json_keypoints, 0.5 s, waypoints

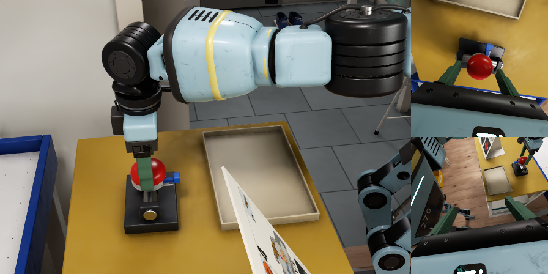R 382 -39 1194, -16 74 -65, 97 23 2, 110. L 621 407 947, 0 0 -100, -19 98 0, 78. Base. Camera 450 1025 1488, 9 -79 -61, -99 -10 -1
{"right": {"points": [401.8, -127.3, 1272.5, 318.9, -53.8, 1192.9, 445.3, -23.5, 1195.3]}, "left": {"points": [621.0, 407.2, 1066.9, 611.5, 454.8, 946.7, 629.9, 358.5, 947.1]}, "base": [0.0, 0.0, 0.000]}

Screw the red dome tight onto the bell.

{"right": {"points": [401.7, -127.3, 1272.6, 318.8, -53.8, 1192.9, 445.2, -23.5, 1195.4]}, "left": {"points": [613.2, 405.4, 1101.3, 605.6, 453.1, 981.0, 626.0, 357.3, 981.6]}}
